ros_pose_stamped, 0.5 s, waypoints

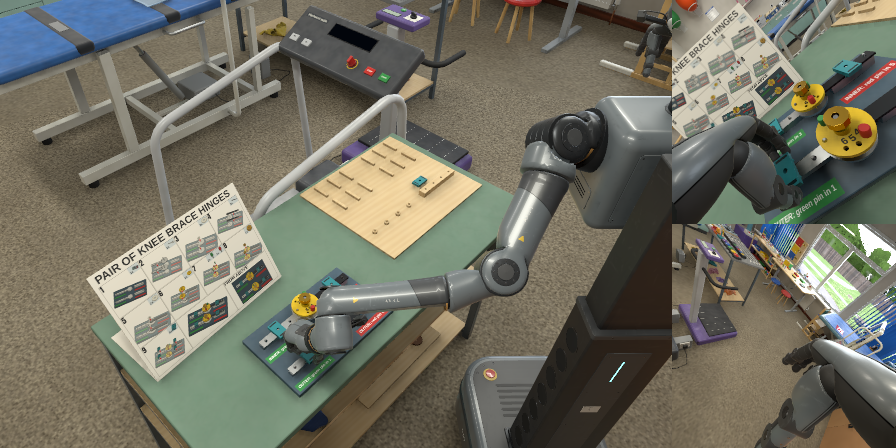R 471 -153 476, 0 -1 -100, 94 -34 0, 96, tips 17 -13 122, 29 106 123, 6 107 125, -18 107 121. L -137 739 56, 0 0 -100, -70 -71 0, 43, tips 17 -16 124, 26 -76 125, 6 -76 124, -14 -43 56. Base. Camera -823 680 1142, 72 -1 -70, -1 -100 0
right_pose: {position: {x: 0.4714, y: -0.1533, z: 0.4759}, orientation: {x: 0.820, y: 0.573, z: -0.004, w: 0.002}}
right_gripper: {position: 0.0960}
right_thumb: {thumb_x: 0.0168, thumb_y: -0.0127, thumb_z: 0.1219}
right_index: {index_x: 0.0291, index_y: 0.1060, index_z: 0.1235}
right_middle: {middle_x: 0.0056, middle_y: 0.1070, middle_z: 0.1246}
right_ring: {ring_x: -0.0180, ring_y: 0.1068, ring_z: 0.1211}
left_pose: {position: {x: -0.1370, y: 0.7386, z: 0.0557}, orientation: {x: -0.926, y: 0.378, z: 0.000, w: 0.002}}
left_gripper: {position: 0.0430}
left_thumb: {thumb_x: 0.0168, thumb_y: -0.0162, thumb_z: 0.1238}
left_index: {index_x: 0.0262, index_y: -0.0758, index_z: 0.1248}
left_middle: {middle_x: 0.0056, middle_y: -0.0755, middle_z: 0.1245}
left_ring: {ring_x: -0.0136, ring_y: -0.0430, ring_z: 0.0559}
base: {forward: 0.0000, left: 0.0000, turn_left: 0.000}

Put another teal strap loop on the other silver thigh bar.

right_pose: {position: {x: 0.4715, y: -0.1532, z: 0.4759}, orientation: {x: 0.820, y: 0.573, z: -0.004, w: 0.002}}
left_pose: {position: {x: -0.1363, y: 0.7385, z: 0.0466}, orientation: {x: -0.926, y: 0.378, z: -0.001, w: 0.002}}
left_gripper: {position: 0.0278}
left_thumb: {thumb_x: 0.0179, thumb_y: -0.0324, thumb_z: 0.1215}
left_index: {index_x: 0.0252, index_y: -0.0680, index_z: 0.1236}
left_middle: {middle_x: 0.0056, middle_y: -0.0679, middle_z: 0.1227}
left_ring: {ring_x: -0.0135, ring_y: -0.0430, ring_z: 0.0558}
